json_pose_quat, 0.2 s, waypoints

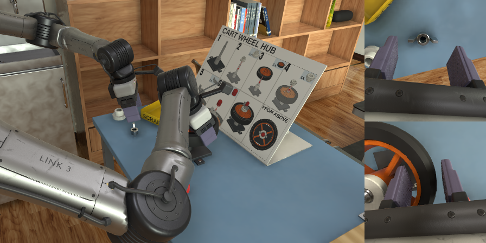R 600 -119 98, 47 0 -88, 0 -100 0, 44. L 499 98 82, 22 -11 -97, -44 -90 0, 72. Base. Camera 187 -688 556, 45 73 -52, 86 -50 4
{"right": {"position": [0.600, -0.119, 0.098], "rotation": [0.000, -0.970, 0.002, -0.241], "gripper": 0.044}, "left": {"position": [0.499, 0.098, 0.082], "rotation": [0.027, 0.967, -0.226, 0.118], "gripper": 0.072}, "base": [0.000, 0.000, 0.000]}

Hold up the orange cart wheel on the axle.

{"right": {"position": [0.599, -0.119, 0.097]}, "left": {"position": [0.500, 0.098, 0.106], "rotation": [0.053, 0.944, -0.268, 0.183]}}
